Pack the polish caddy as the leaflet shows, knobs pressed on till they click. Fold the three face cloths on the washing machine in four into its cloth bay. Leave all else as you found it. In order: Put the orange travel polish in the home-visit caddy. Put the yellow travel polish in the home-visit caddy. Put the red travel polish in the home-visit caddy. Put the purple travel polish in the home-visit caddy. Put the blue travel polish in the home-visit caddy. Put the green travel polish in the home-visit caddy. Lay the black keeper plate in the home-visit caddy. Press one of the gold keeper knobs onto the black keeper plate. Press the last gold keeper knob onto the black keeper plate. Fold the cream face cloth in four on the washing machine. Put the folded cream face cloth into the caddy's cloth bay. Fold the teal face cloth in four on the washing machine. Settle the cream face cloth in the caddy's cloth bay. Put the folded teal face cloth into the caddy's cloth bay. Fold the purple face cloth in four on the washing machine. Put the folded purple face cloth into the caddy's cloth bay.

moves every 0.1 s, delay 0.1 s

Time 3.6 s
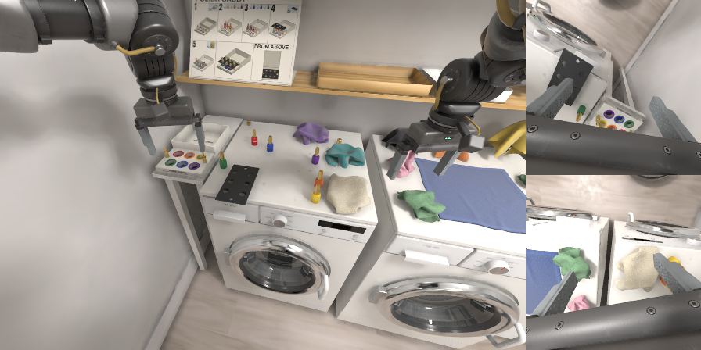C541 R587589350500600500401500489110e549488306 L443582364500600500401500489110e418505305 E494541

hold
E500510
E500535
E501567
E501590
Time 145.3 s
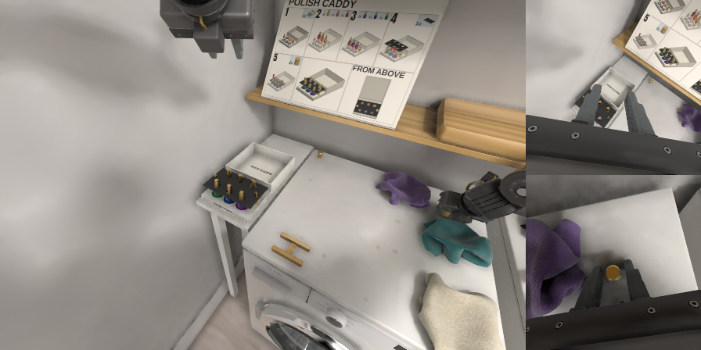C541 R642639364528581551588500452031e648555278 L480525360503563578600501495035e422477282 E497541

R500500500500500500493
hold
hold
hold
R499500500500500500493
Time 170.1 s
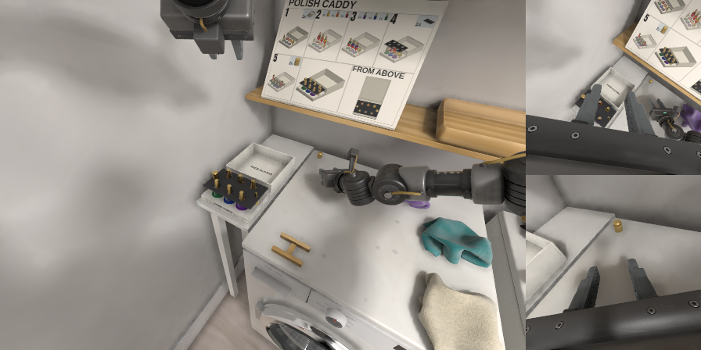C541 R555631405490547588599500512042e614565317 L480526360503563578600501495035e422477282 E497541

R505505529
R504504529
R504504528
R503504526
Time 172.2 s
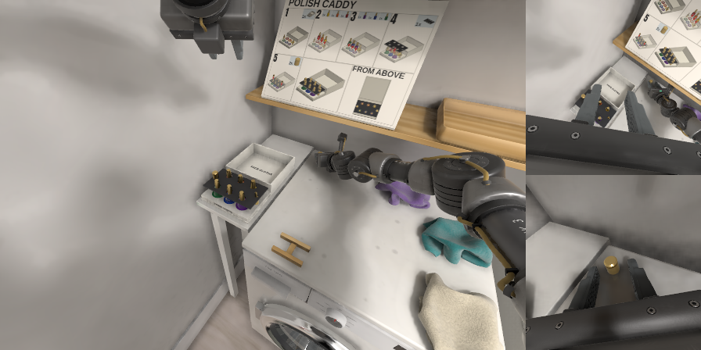C541 R556637436490547588599500512042e592574326 L480526360503563578600501495035e422477282 E497541

R498502508
R499501506
R500501504
R500501503
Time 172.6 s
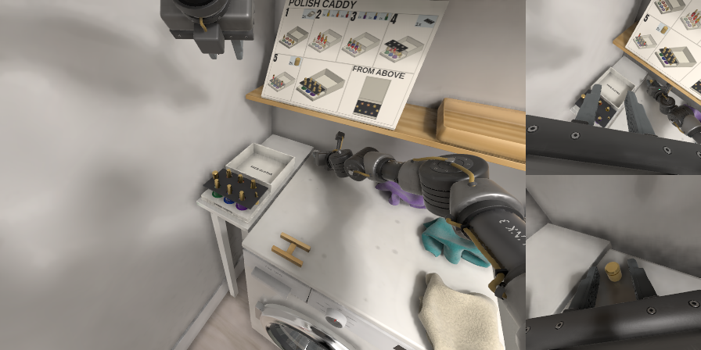C541 R555638439490547588599500512042e588576327 L480526360503563578600501495035e423477282 E497541

R499501503
R499501503
R500501502
hold
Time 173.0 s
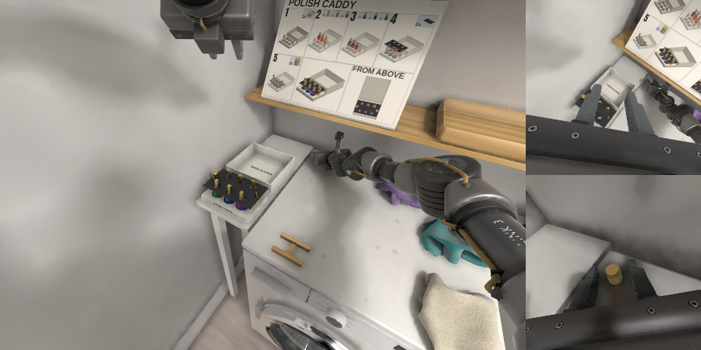C541 R555638440490547588599500512042e586577328 L480526360503563578600501495035e422477282 E497541

R500500500
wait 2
R500499500501500500489
hold
R500500500500500500500
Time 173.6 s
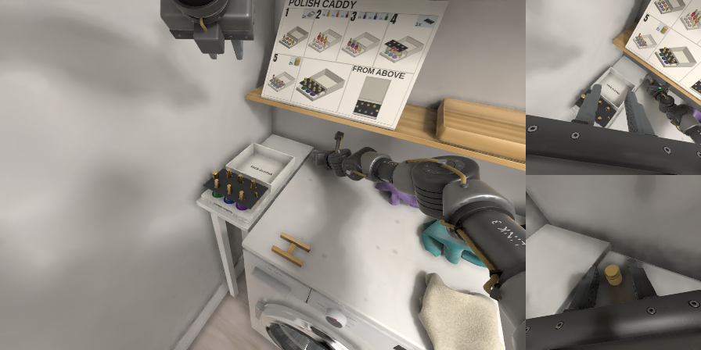C541 R555638441490546588599500512042e585577328 L480526360503563578600501495035e422477282 E497541

hold
hold
hold
R500500500500500500493
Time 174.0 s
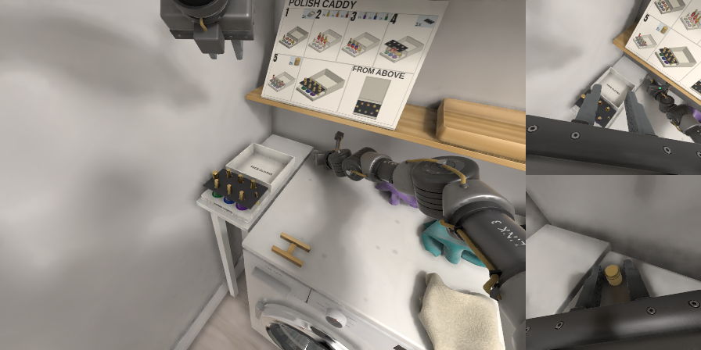C541 R555639441490546588599500512031e585577328 L480526360503563578600501495035e422477282 E497541

hold
hold
hold
R500499499500500500493
hold
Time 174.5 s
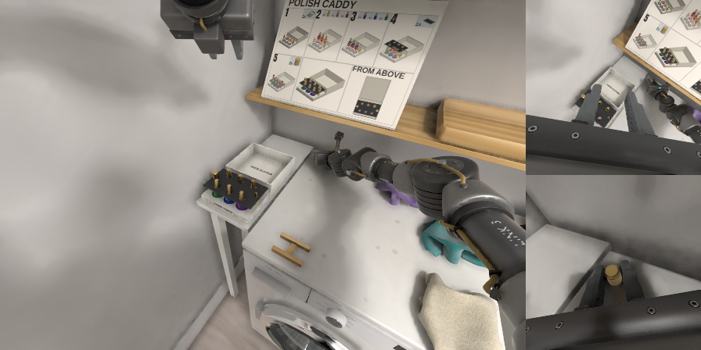C541 R555639441490546588599500512024e585577328 L480526360503563578600501495035e422477282 E497541

R500499500
hold
R500500500500500500490
hold
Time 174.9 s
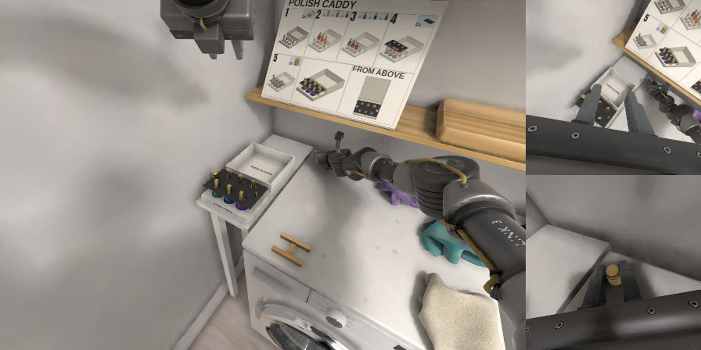C541 R555638441490546588599500512019e585577328 L480526360503563578600501495035e422477282 E497541

hold
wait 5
R500498498
R500495496
R500494493
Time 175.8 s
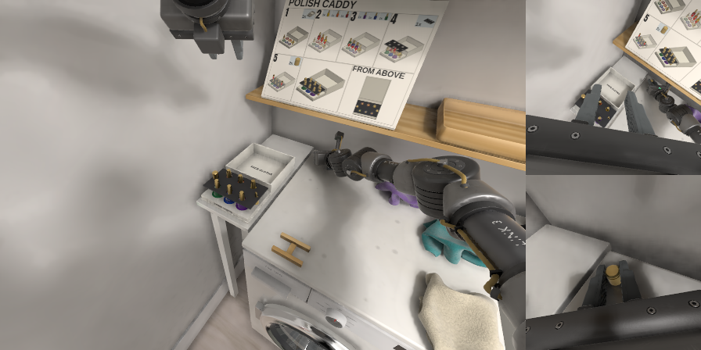C541 R555638440490546588599500512019e586577328 L480526360503563578600501495035e422477282 E497541

R501495490
R501496486
R503496483e519488496
R502496480
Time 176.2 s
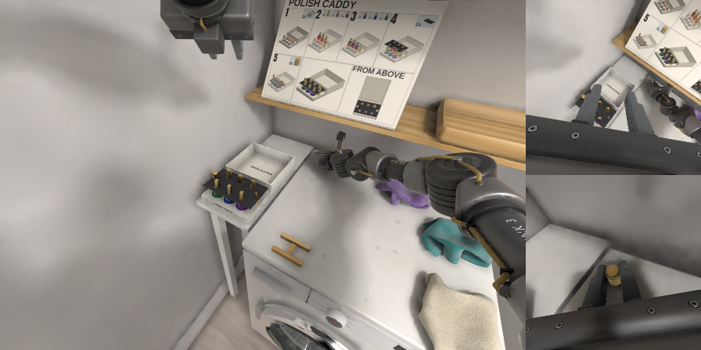C541 R556636437490546588599500511019e591574326 L480526360503563578600501495035e422477282 E497541

R502496477
R502496476
R501496475
R499496474
